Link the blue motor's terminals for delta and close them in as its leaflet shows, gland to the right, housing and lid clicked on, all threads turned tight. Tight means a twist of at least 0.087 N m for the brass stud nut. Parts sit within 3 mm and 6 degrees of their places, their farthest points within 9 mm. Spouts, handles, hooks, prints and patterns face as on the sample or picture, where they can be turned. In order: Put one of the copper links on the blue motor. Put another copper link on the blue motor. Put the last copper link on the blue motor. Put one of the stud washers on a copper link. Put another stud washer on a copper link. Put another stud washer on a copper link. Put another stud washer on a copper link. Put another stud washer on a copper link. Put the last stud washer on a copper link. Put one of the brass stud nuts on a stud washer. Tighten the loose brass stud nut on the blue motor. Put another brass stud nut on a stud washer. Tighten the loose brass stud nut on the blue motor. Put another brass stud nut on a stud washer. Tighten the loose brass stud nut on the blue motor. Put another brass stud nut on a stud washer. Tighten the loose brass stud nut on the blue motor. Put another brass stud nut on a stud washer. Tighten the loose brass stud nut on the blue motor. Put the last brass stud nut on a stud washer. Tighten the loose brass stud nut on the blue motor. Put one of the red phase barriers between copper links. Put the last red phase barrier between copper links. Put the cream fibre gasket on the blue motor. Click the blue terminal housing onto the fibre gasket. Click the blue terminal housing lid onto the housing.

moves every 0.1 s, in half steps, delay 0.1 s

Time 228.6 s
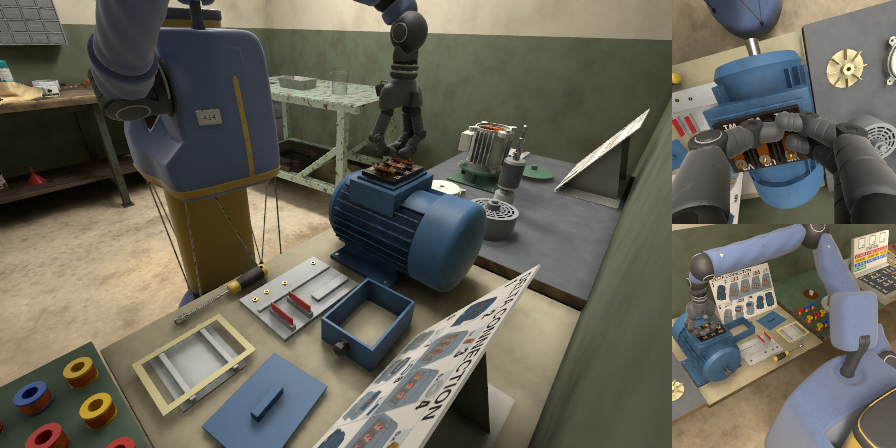C530 R539561447500600500589500546000t500488659i515499656m485513662e441451403

hold
Rt500523483i500490493m500474483
hold
hold
R502498504500502500500
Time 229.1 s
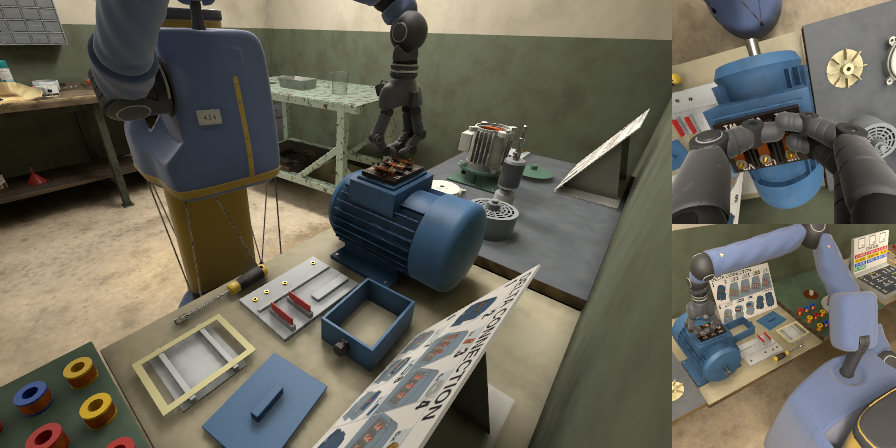C530 R539561447500600500587500550000t500489660i515499657m485513662e441451402

R502498504500514500500
R502500504500524500500
R502500504500518500500
Ri500490492m500473482
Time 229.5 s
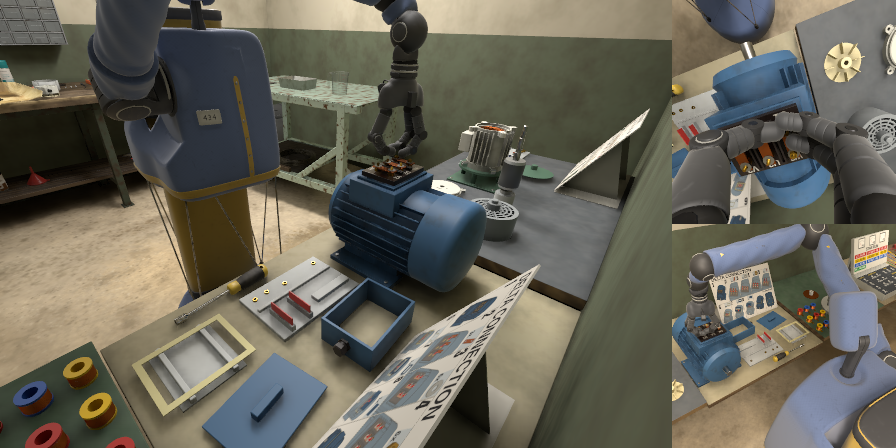C530 R539561447500600500592500539000t500489660i515499657m485513663e441453401

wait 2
Rt500512492i500495496m500485492
Rt500501500i500499500m500499500
Rt500498500i500501500m500501500
Rt500497500i500503500m500503500
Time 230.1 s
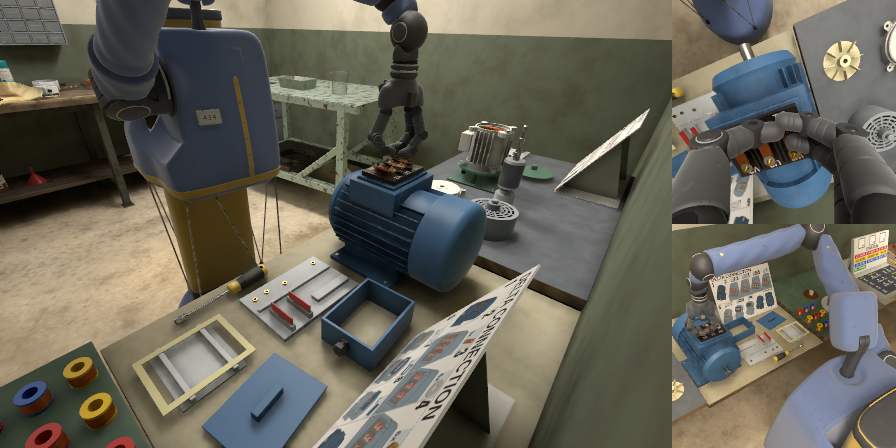C530 R539561447500600500592500539000t500489660i515499657m485513663e441453401

Rt500496500i500504500m500505500
Rt500495499i500512501m500505499
Rt500497499i500512502m500501498
Ri500510502m500499498
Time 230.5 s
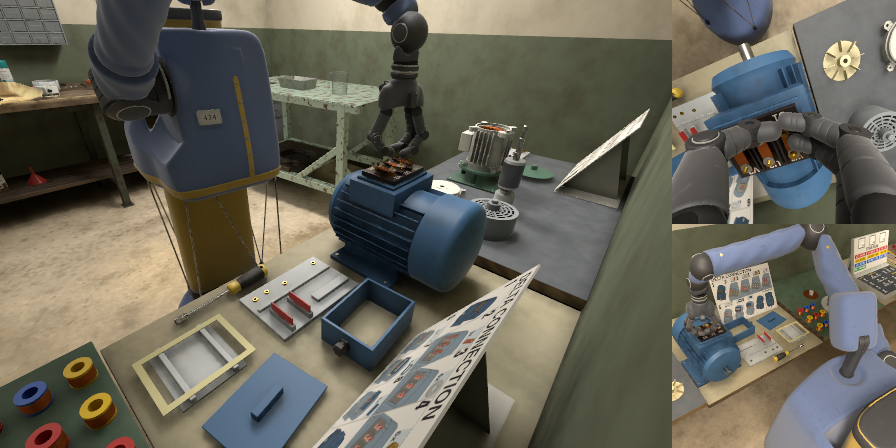C530 R539561447500600500592500539003t500485660i515504657m485517662e441453401

Rm500498499
Ri500503501m500498499
hold
Ri500501501
hold
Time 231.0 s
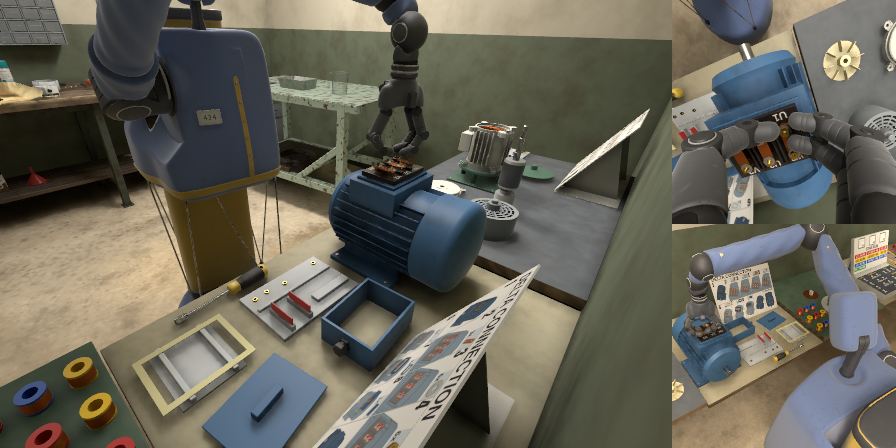C530 R539561447500600500592500538009t500483659i515515660m485515660e441453401

hold
R500490504e500488512
R500480502e494474520
R496466500e484462524
R486458494t500497500i500504500m500503500e474464514
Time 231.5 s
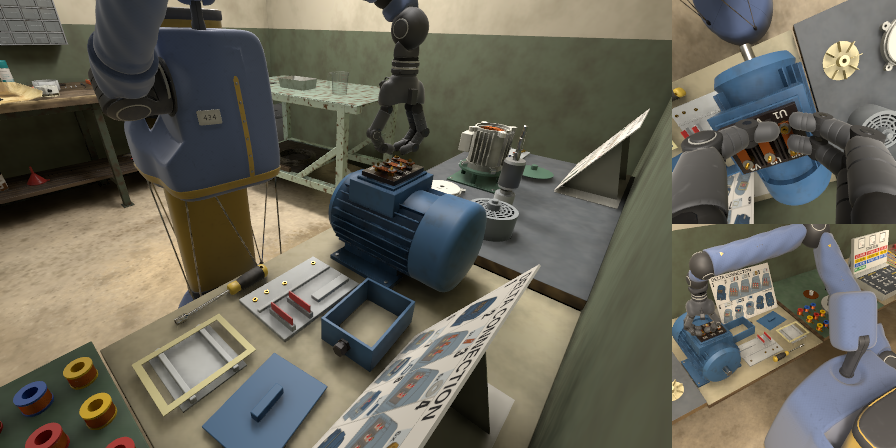C530 R539558447500600500592500538010t500483659i515515660m485515660e439447405

R466462479500498500500e460474491
R445472463500496500500i500503500m500503500e446482469
R427486447500492500500e429488453
R415500441500488500500e421494445
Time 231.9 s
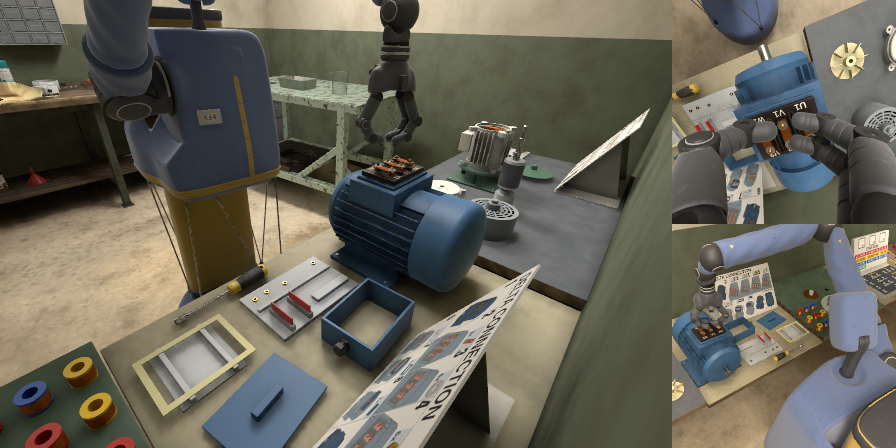C530 R528552439501600500591499542016t500480659i515518660m485518660e426442399

R411514441500486502500e423504443
R413522441500486502500e425508445
R417534441500486502500e427514445
R419540443500486502500e431520447
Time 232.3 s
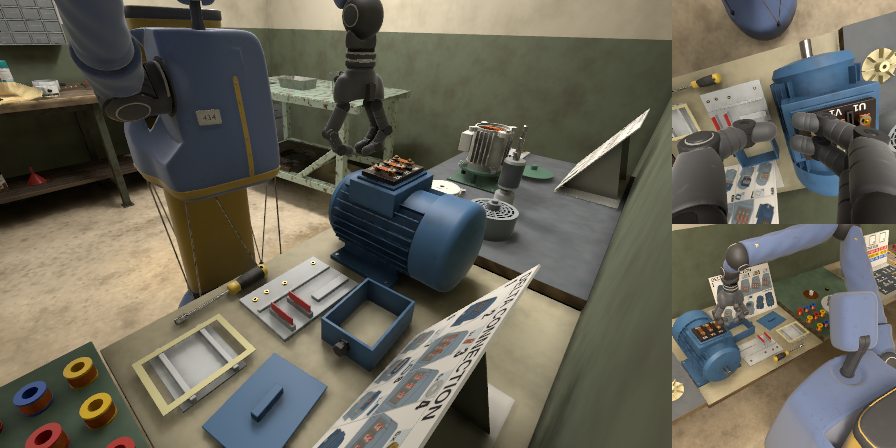C530 R511556428501600500587499550016t500480659i515518660m485518660e413442390

R421548447498488502500e435524449
R423554449498488500500e437528451
R427562451500486500500e443534453
R431568453500486502500e449538453
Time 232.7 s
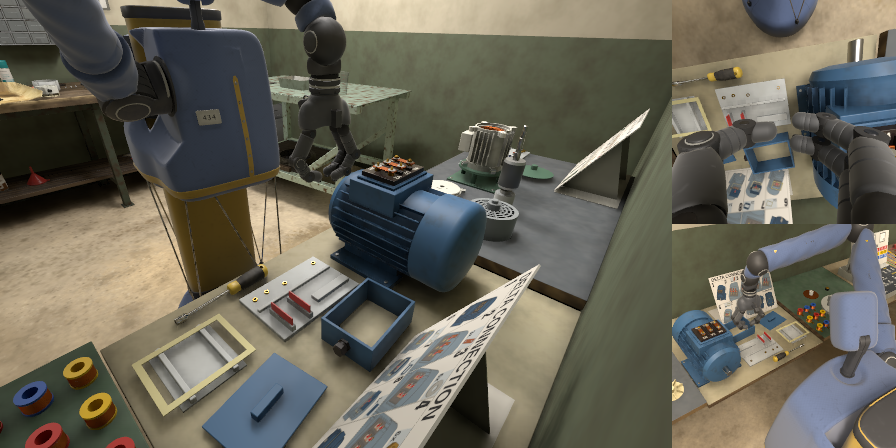C530 R494567416501600500581499558016t500480659i515518660m485518660e398447379

R437574457500488502500e457542457
R441580461498488500500
R450586467498486500500
R456592471500486500500e483554462
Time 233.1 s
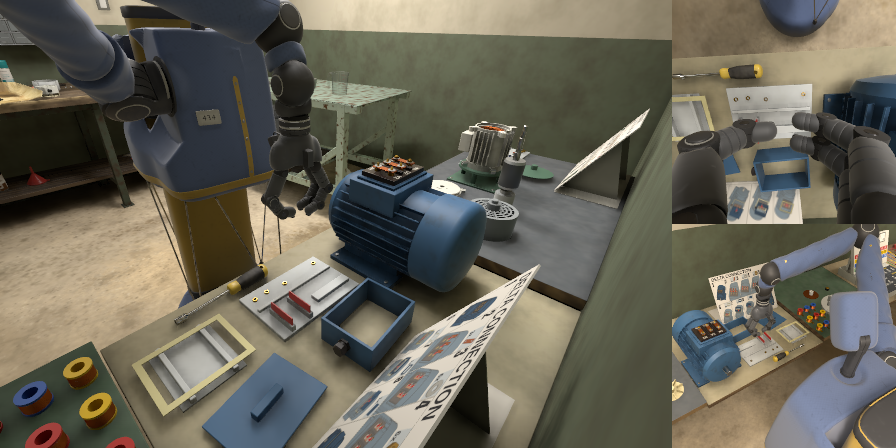C530 R480587405501600500574500567016t500480659i515518660m485518660e386458368

R464598477500488500500
R472598482498488500500
R480592488498490500500e512558472
R486580494500492500500e516548480
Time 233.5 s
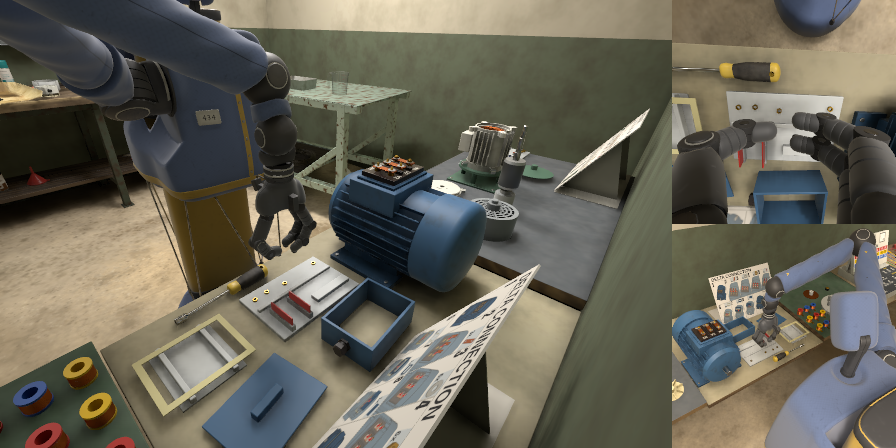C530 R474606401500600500569500573016t500480659i515518660m485518660e386468362

R492562498e516542484
R496546500
R500530502
R500518502498500500500
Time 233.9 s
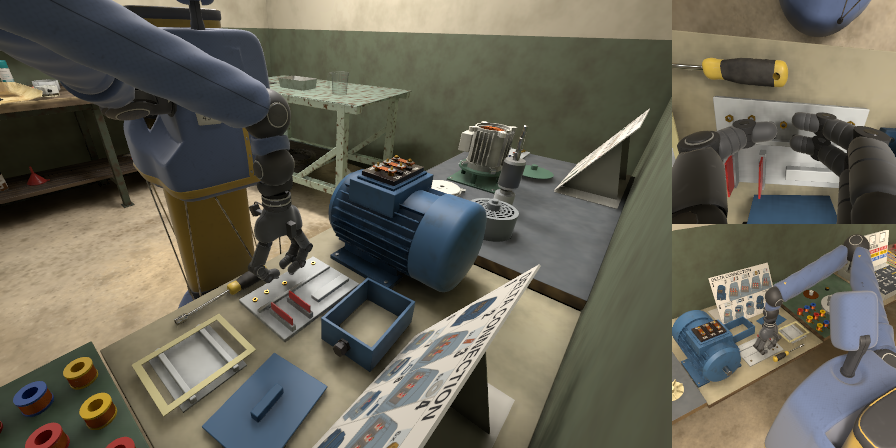C530 R472619400500600500567500574016t500480659i515518660m485518660e389476358

R500506502
hold
hold
hold
hold
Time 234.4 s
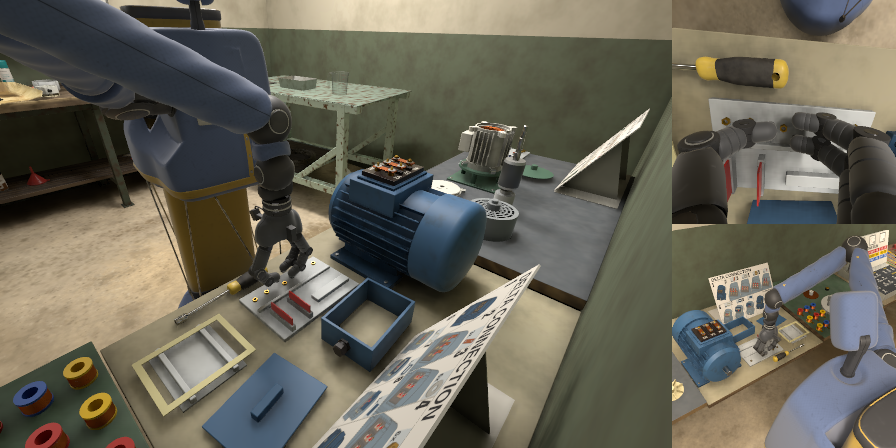C530 R472621400500600500567500574016t500480659i515518660m485518660e390478358

R502510502500506500500
R502520502500512500500
R500518502
R500510502
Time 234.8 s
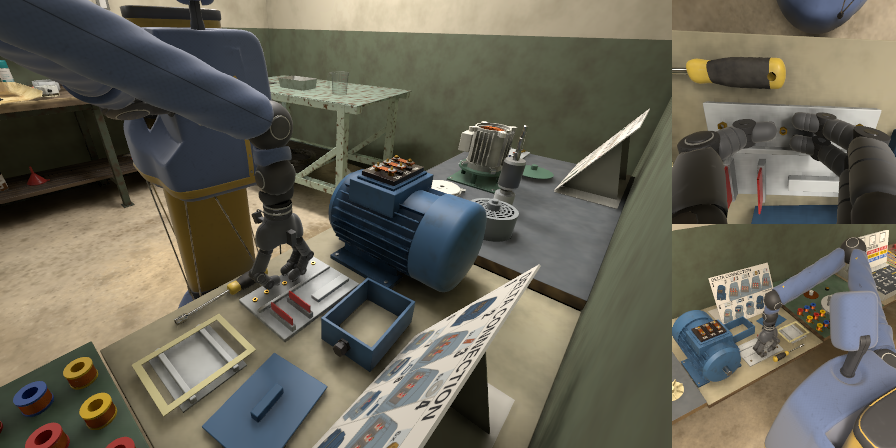C530 R473624400500600500571500571016t500480659i515518660m485518660e392481357

R500504504
R500502504
R500500502
hold
hold
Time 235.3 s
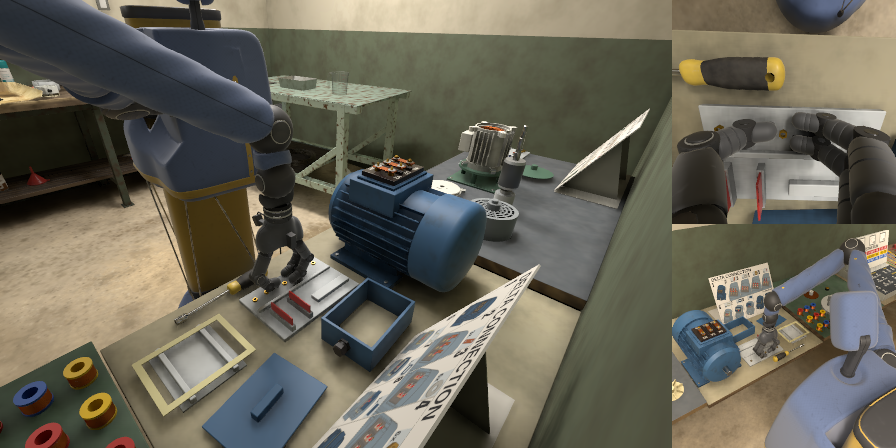C530 R473625400500600500571500571015t500480659i515518660m485518660e392481357

Rt500506500i500495500m500495500
hold
R500498502
Rt500504500i500495500m500495500
Ri500495500m500495500
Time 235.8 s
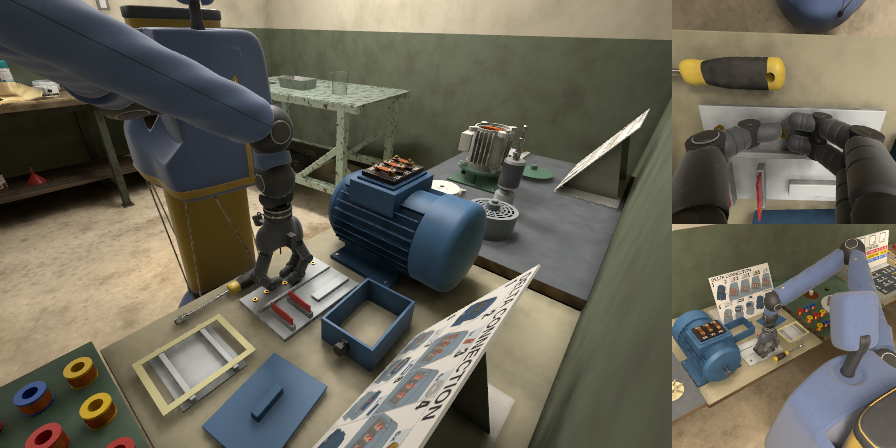C530 R473625400500600500571500571004t500486658i515513660m485513660e392481357

Rt500503500i500495500
R500500502t500499500i500495500m500501500
R500500502t500501499i500500499m500499499
Rt500502498i500500499m500497498
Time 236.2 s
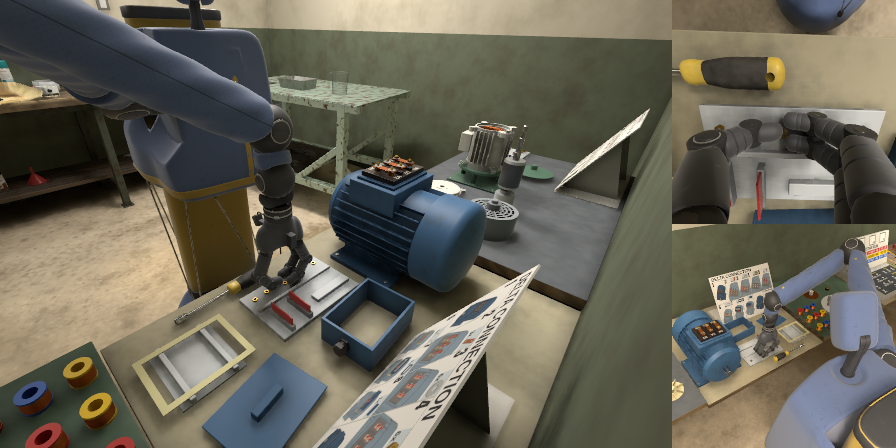C530 R473625400500600500571500571001t500487659i515508660m485512660e392481357

R500498502
Rt500503499i500499500
hold
hold
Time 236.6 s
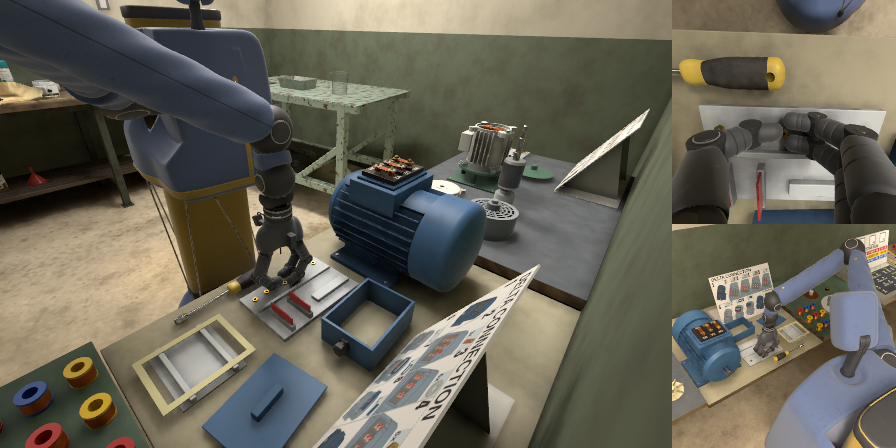C530 R473625400500600500571500571001t500487659i515508659m485512660e392481357

R500492502m500496499
R500484502
R500470502
R502458504500498500500
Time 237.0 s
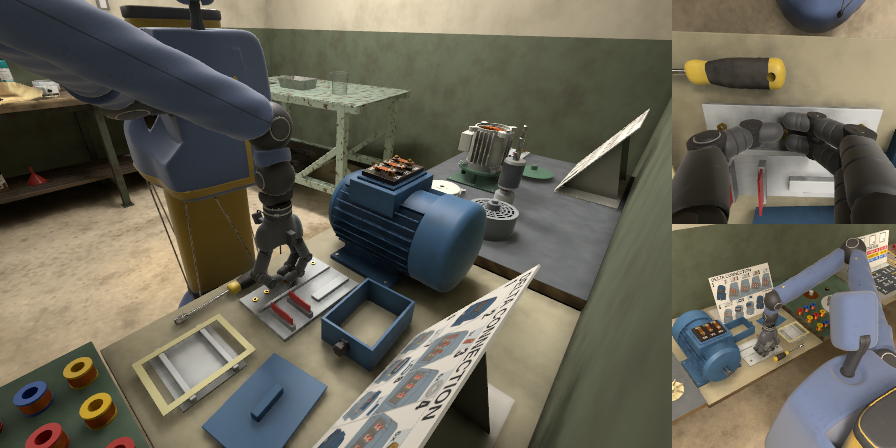C530 R473622400500600500571500571000t500487659i515508659m485512661e390480357

R502444504500482500500
R504430504500464500500e480452518
R504418504500442500500e478438526
R508406506500422500500e476434530
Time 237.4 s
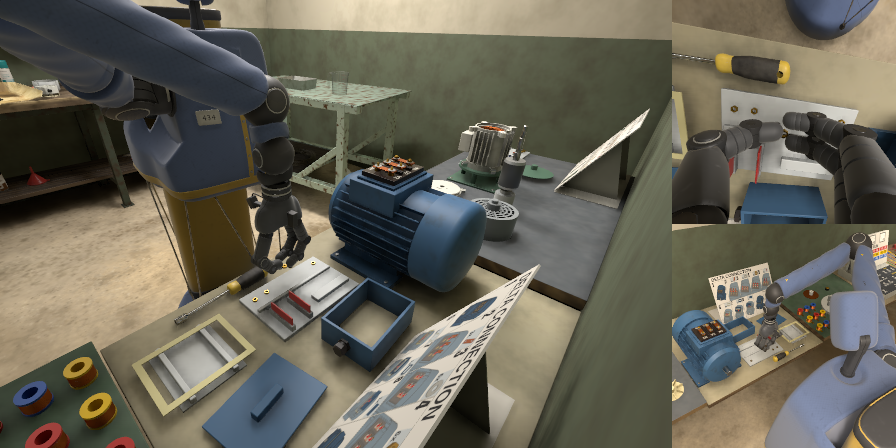C530 R473608400501600500550500587000t500487659i515508659m485512661e386469361

R512404508500416500500e478436532
R514404508500416502500e483436534
R516404510500414502500e487438538
R520404512500414502500e489440538
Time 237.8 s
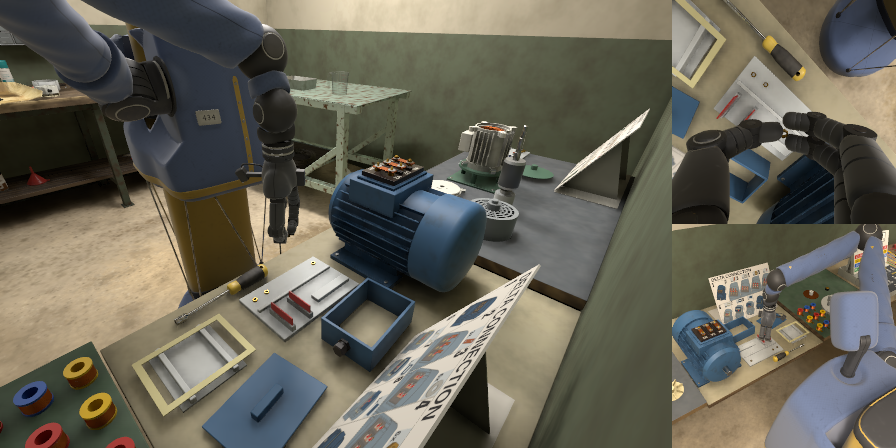C530 R476587401500600500489501599000t500487659i515508659m485512661e382454369

R524408514500414500500e493442542
R528410516500416500500e499442544
R532410518500416500500e503444548
R536410517500414500500e507446550
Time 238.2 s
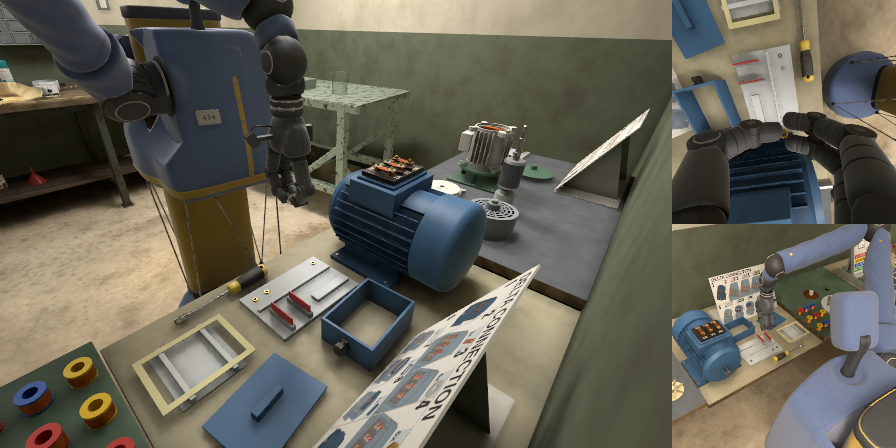C530 R481570404501600499438501579000t500487659i515508659m485512661e381444377

R538414521500414502500e513448552
R544416523500414500500e519450556
R550420527500414500500e525452560
R554424529500414500500e531454560
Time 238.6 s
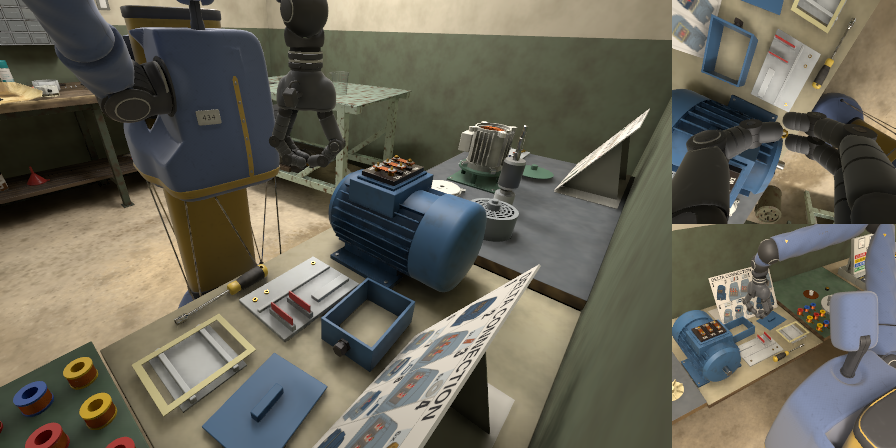C530 R491550409500600499402500518000t500487659i515508659m485512661e385429393

R558430531500416500500e537458561
R562436533500416500500e543460565
R569444535502414500500e549466567
R575450537502414500500e555470571
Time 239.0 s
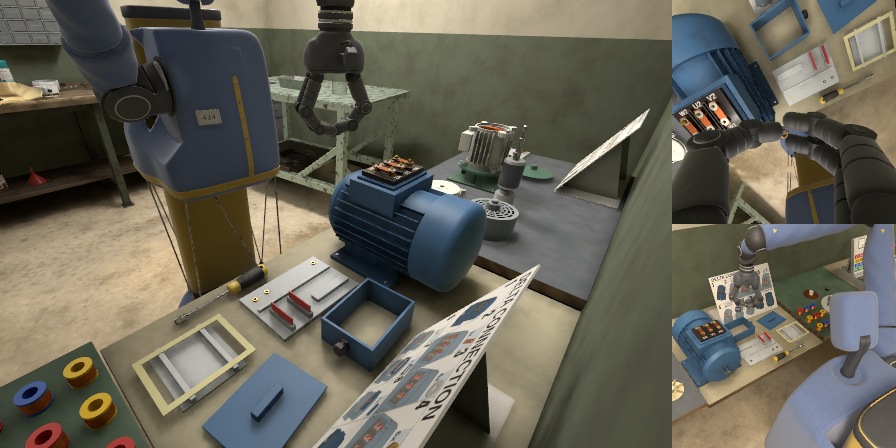C530 R502538414500600500407500464000t500487659i515508659m485512661e392422404

R579462541500414498500m500495498
R583472543500414498500
R583490543500416498500
R583506543500416498500
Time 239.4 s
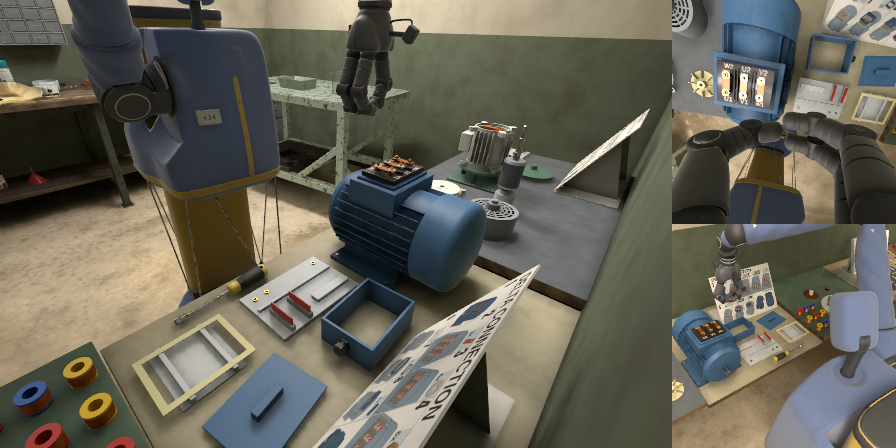C530 R520531422499600500447500415000t500487659i515508659m485512661e405416420

R579526541500414498500e577518535
R573542537500414498500e574528519
R560562529500414498500
R546574525500418498500
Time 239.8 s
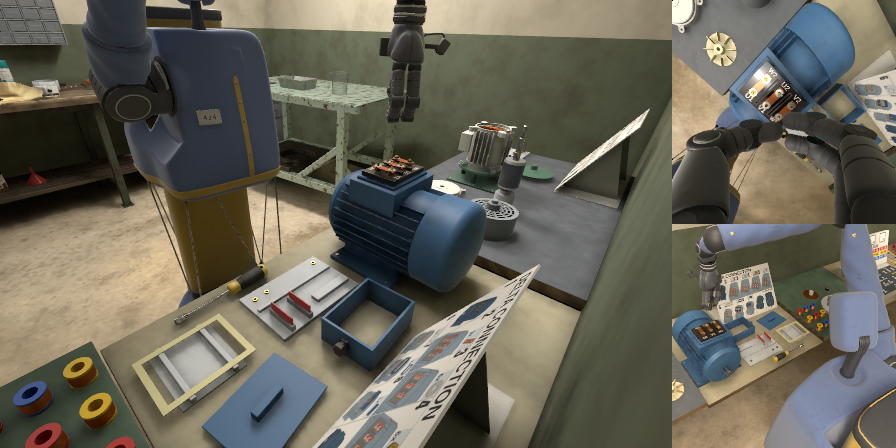C530 R536538430499600500508500400000t500487659i515508659m485512661e422419430

R530574520500432498500
R516568512500450498500
R506556506502474498500
R502542502
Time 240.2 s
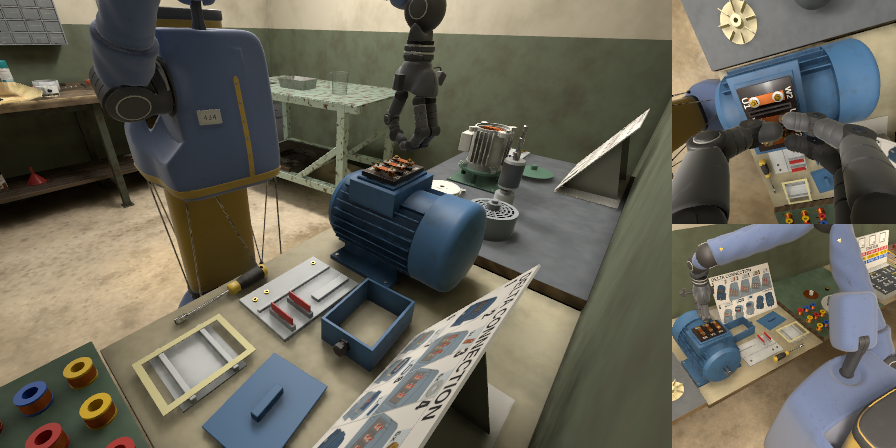C530 R542553433499600499551500414000t500487659i515508659m485512661e432423434

R498528502
R498516504
R500506504
hold
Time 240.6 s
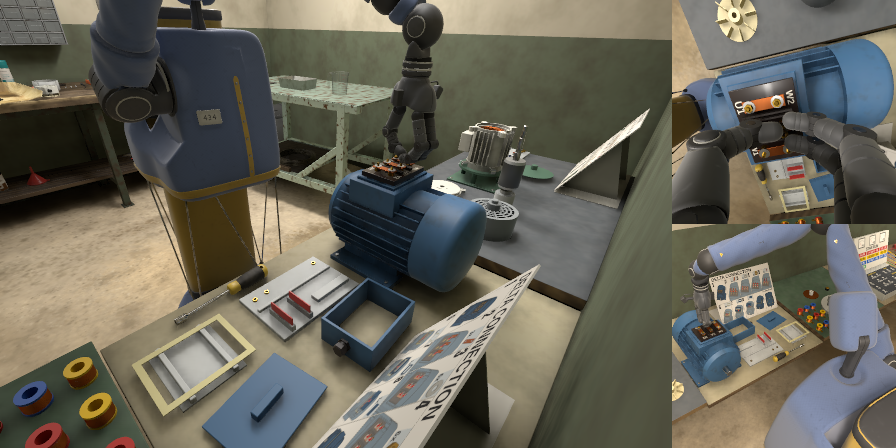C530 R542559433500600500552500414000t500487659i515508659m485512661e435426432

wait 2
R498500502
R498504504
R498504504
R500504504
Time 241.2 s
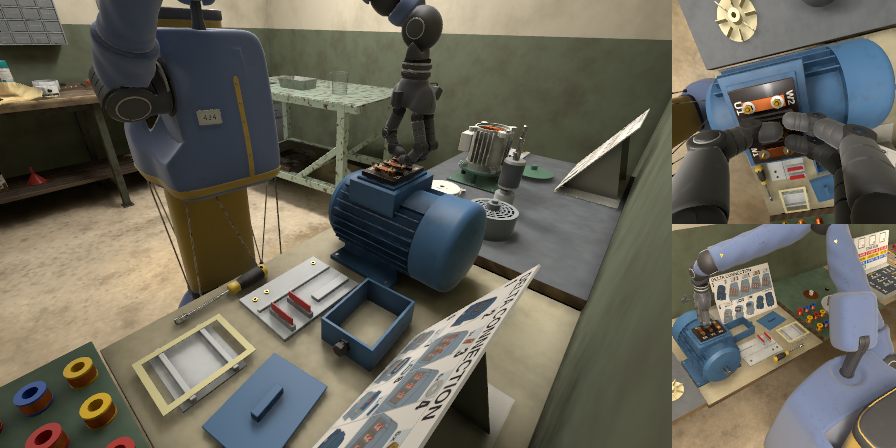C530 R542560433500600500552500414000t500487659i515508659m485512661e435426431

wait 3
R500498502
hold
R500500502
hold
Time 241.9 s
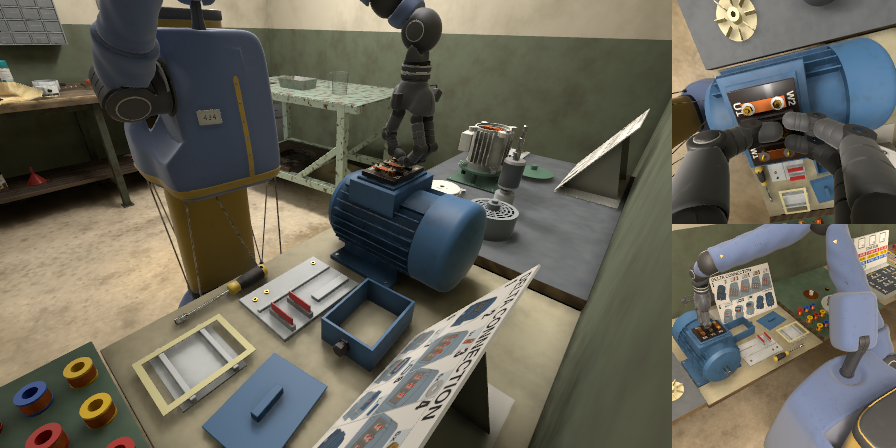C530 R542561433500600500552500414000t500487659i515508659m485512661e435426431

R500500502
R500500502m500495497
R500502504
hold
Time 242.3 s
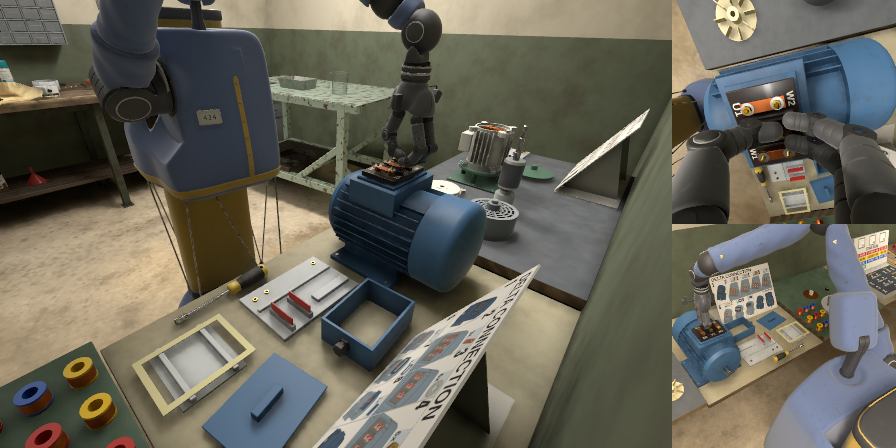C530 R542561433500600500552500414000t500487659i515508659m485512661e435427431

R500500502
hold
hold
R500498502498522500500t500505498i500498499m500493496
R500498500498548500500t500505497
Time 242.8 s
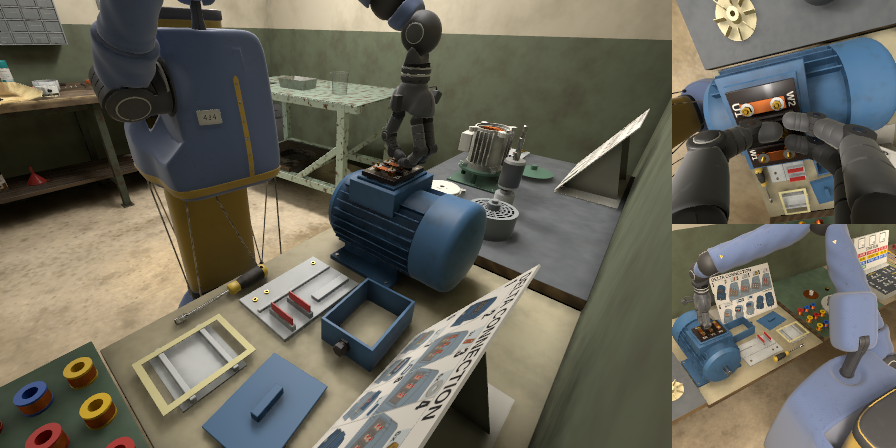C530 R542561433500600500552500414000t500487659i515508659m485512661e436427431

R502500498500578500500i500498499
R500500496500600500500t500505497
R500500494500610500500
R498500496500610500500
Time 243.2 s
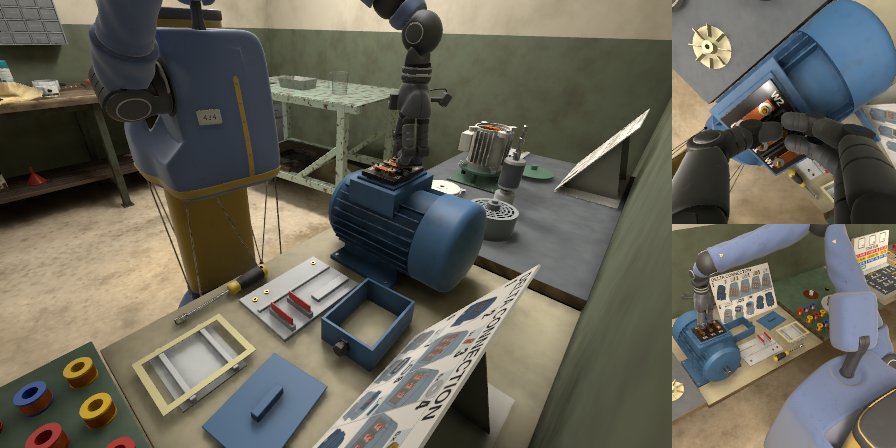C530 R543561432500600500491500400000t500487659i515506658m485512661e436433420

R496500496500608500500
R496500498498606500500e505534460
R494500498498606502500
R494500500500606502500
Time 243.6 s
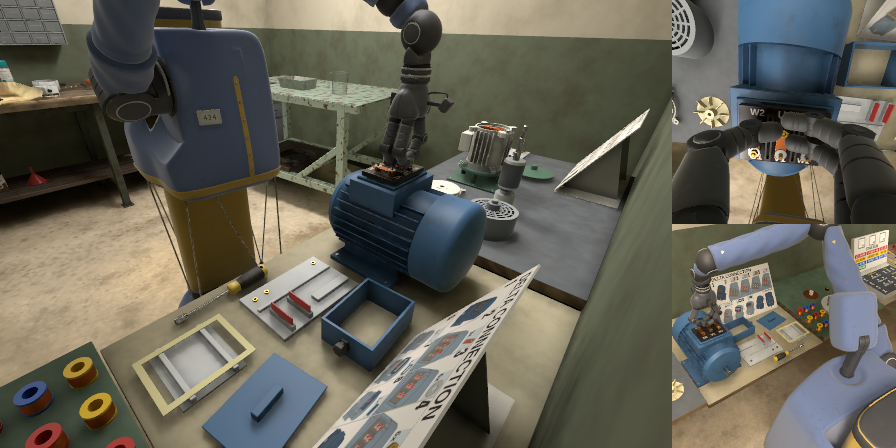C530 R542561431501600500428500431000t500487659i515506658m485512661e435438412

R492500502500606500500
R492500502498602500500e505534466
R492500504498600502500e508532472
R494500506500600502500e510534472
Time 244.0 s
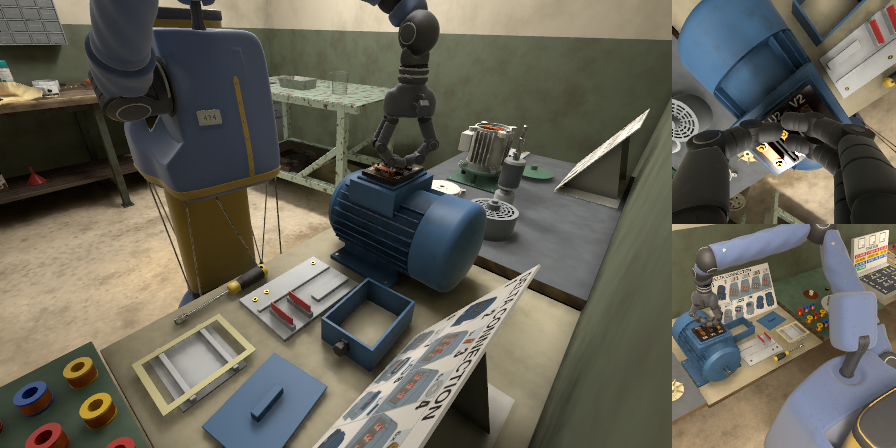C530 R540561430501600500401501510000t500487659i515506658m485512661e436447402

R494500506500600500500
R494500508500600500500
R494500508500600502500e510534478
R496500510500600502500e512530482
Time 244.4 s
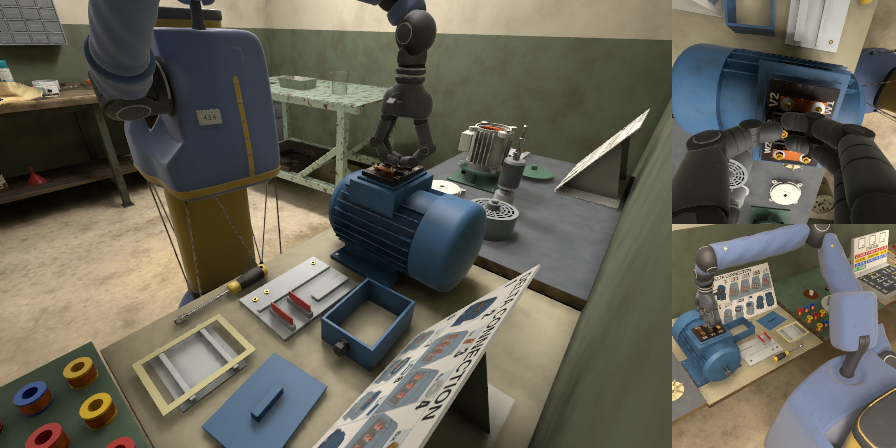C530 R539561431501600500428501569000t500487659i515506658m485512661e436453397

R498500510498598502500e512532482
R498500510498596500500e514534482
R500500510500596500500e512532486
R502500510500598500500
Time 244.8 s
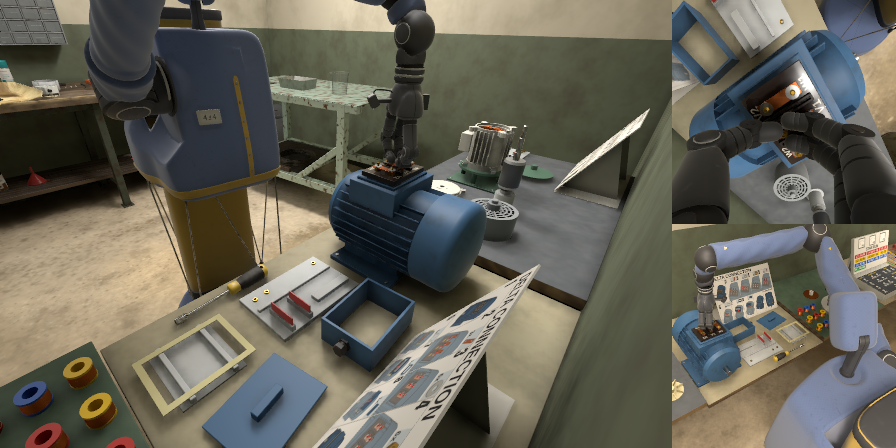C530 R539561432500600499492501600000t500487659i515506658m485512661e438458393

R502500510500596500500
R504500510500594502500e514526492
R504500508500592502500e508498508
R504500508498592500500e506494508
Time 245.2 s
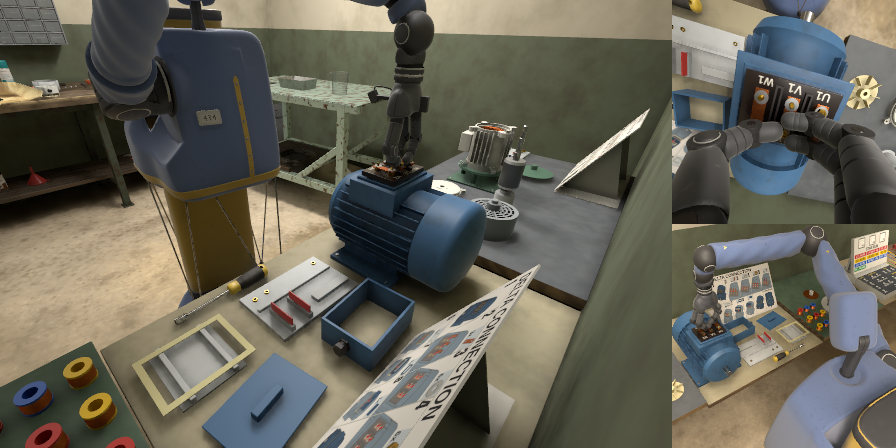C530 R539561433500600500559500581000t500487659i515506658m485512660e440464390

R504500508498588500500e508512498
R506500506500588500500e506502504
R506500504500590500500e504496508
R506498504500596500500
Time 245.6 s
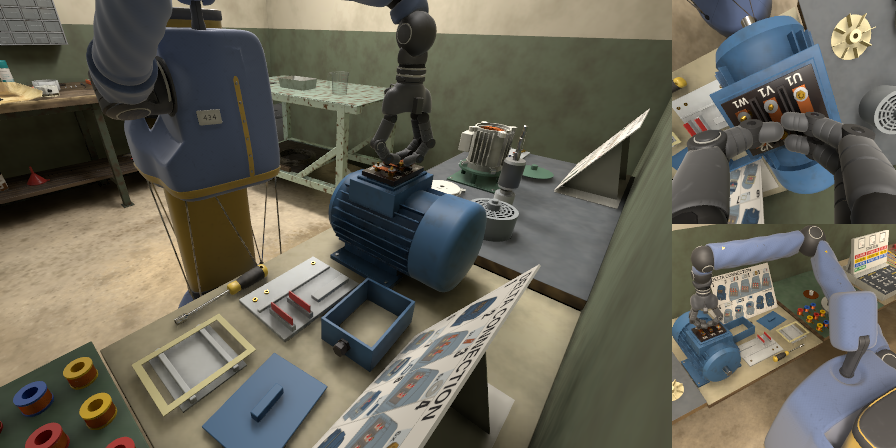C530 R540562434500600500598500518000t500488659i515505658m485511660e441463392

R506498502500596500500t500502499i500502501m500495497e510518496
R506498502500582500500e504492508
R504498502498560500500t500501500i500501501m500496499e498470520
R502496502498536500500t500501500i500499500m500499500e496472518
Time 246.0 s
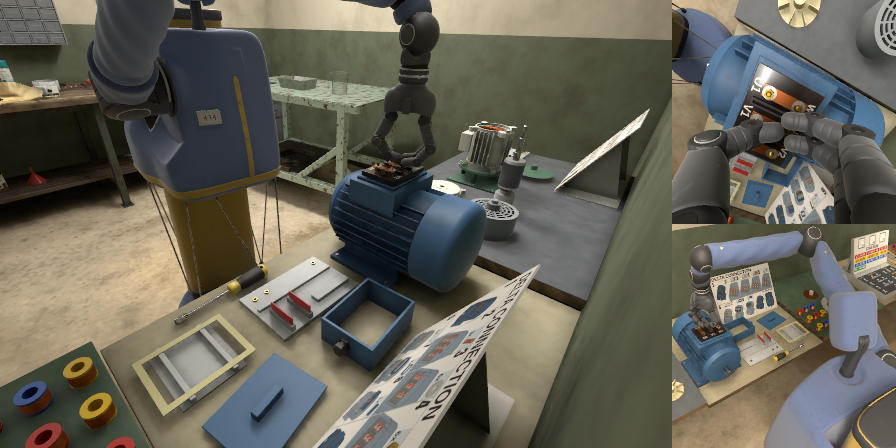C530 R542562434500600500590500456000t500488659i515507659m485511660e441461394

R500494502500510500500t500499500i500500499m500501500e494480512
R498494504500480498500t500498499i500501499m500502499e494484510
R496492504500452498500t500496499i500504499m500504499
R496492504500424500500i500504500e492476514
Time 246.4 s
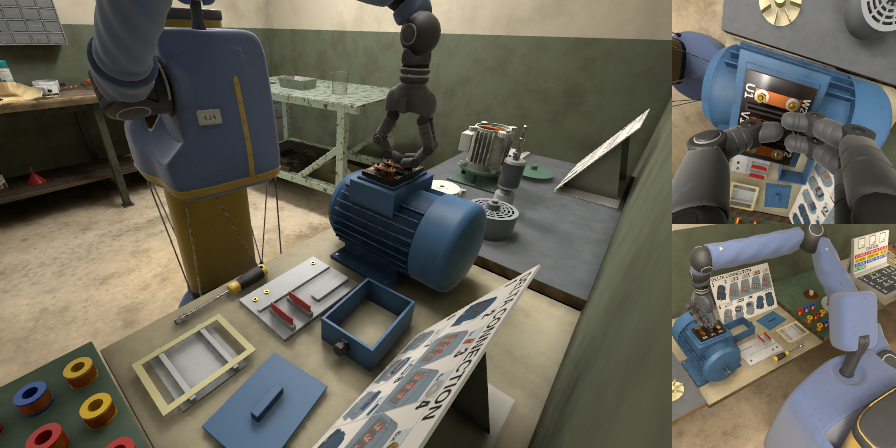C530 R542562434500600500588500452000t500487659i515506658m485512661e440458396

R494494504500404500500i500506501m500502500e492470520
R494498504500396500500
R494498502500396500500i500504501e490470520
R494498500500396500500i500503501
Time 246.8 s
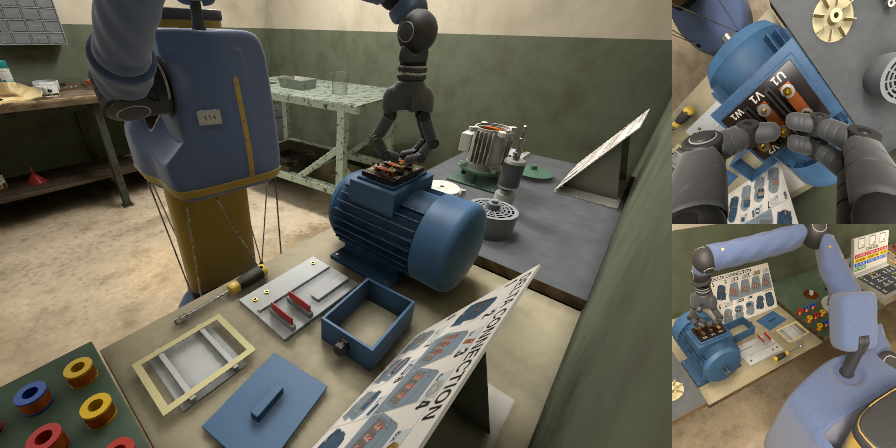C530 R540561434500600500599500516007t500484658i515512658m485515660e438452399

R494496500500396500500i500502501e490468524
R496498498500396500500i500501501
R496496498500396500500e492468528
R496498496500396500500
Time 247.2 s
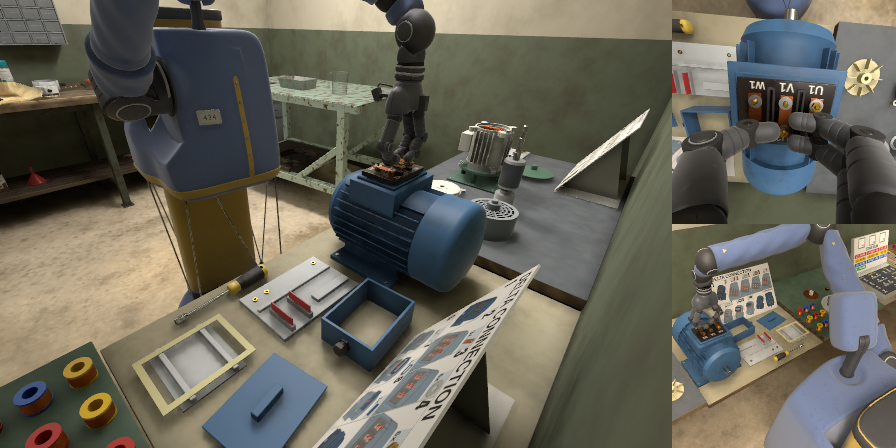C530 R539561433500600499552500586009t500484658i515515660m485515660e435442406

R498498496500396500500e492468532
R500498494502396500500
R502496496500398500500e497472538
R502496496500398500500
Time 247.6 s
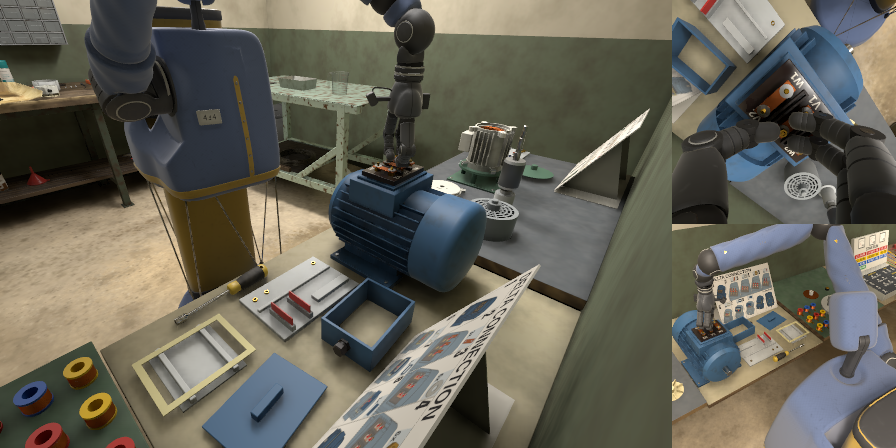C530 R539561432500600500486500599009t500484658i515515660m485515660e433437412

R504496498500396500500e501472544
R506498498500394500500
R506498498500392498500
R506496498502390498500e505476548
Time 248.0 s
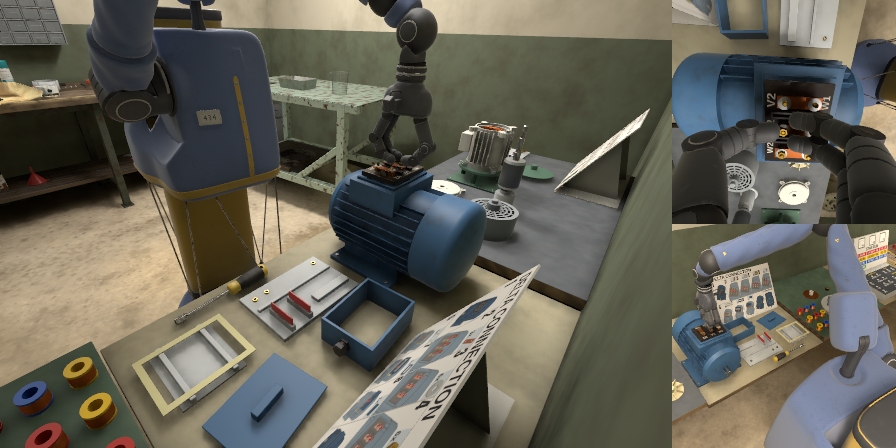C530 R539561431500600499421500561009t500484658i515515660m485515660e433430422

R506496500500390500500
R508496504500392500500
R508498506500392500500
R506498504500390498500
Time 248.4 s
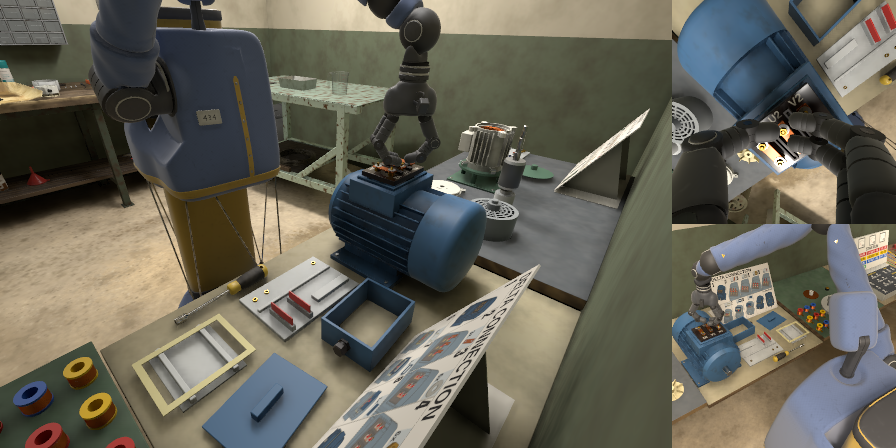C530 R541561431500600500403500474009t500484658i515515660m485515660e435424436

R506498506500392498500e513486556
R504498506500396500500
R504498508500406500500
R502500508502414500500
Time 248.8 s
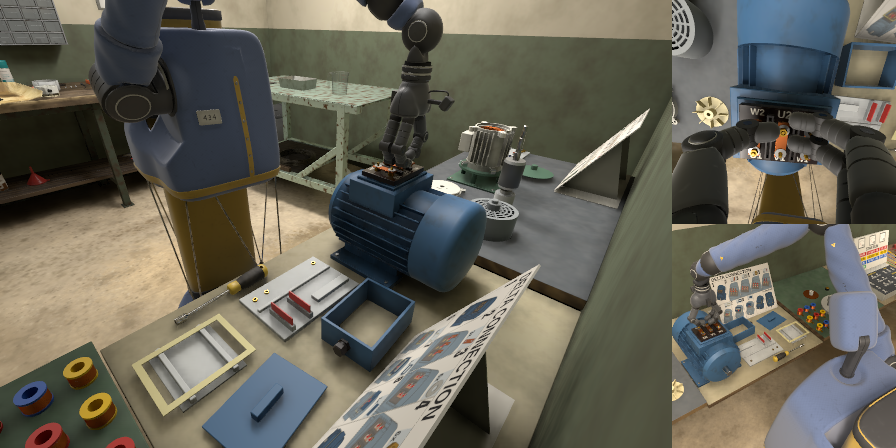C530 R542561431500600499443499418009t500484658i515515660m485515660e437421446

R500500506502426500500e506504504
R500502506500440500500t500502500i500498500m500498500e504508478
R500502502500466500500t500505500i500495500m500495500e502510468
R500500502500492500500
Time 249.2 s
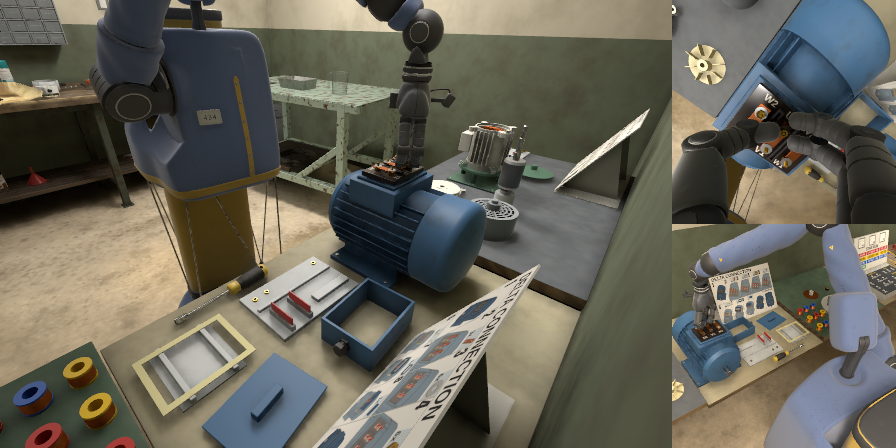C530 R543561432500600500495500400008t500484658i515515660m485515660e438421448

Rt500504500i500495500m500495500e500508482
Rt500499500i500495500m500499500
Rt500501499i500500499m500498499
Rt500503497i500499498m500497497
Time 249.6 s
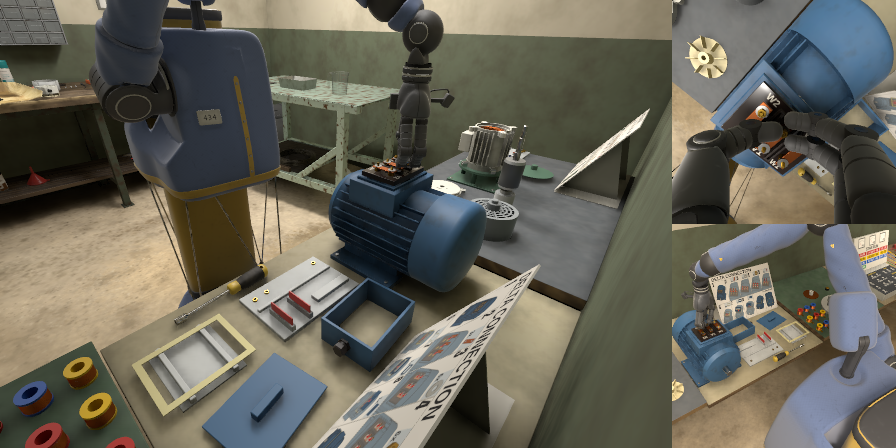C530 R543561432500600500498500400001t500487659i515509660m485512661e437422445

R498498504500502500500t500505496i500499498m500496497
R498498502500518500500t500505497e502512468
R498498500500540500500i500498500m500494498e499524432
R498498498500566500500e497534414
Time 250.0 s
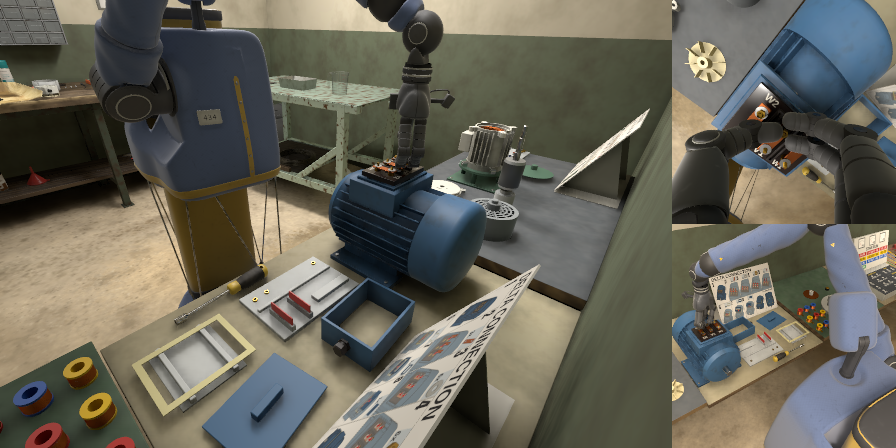C530 R543562432500600500489500401000t500487658i515507658m485512660e437423443

R496500496500588500500t500505498i500499500
R496500496498600500500m500493497
R494500498498604500500
R494500500500608500500
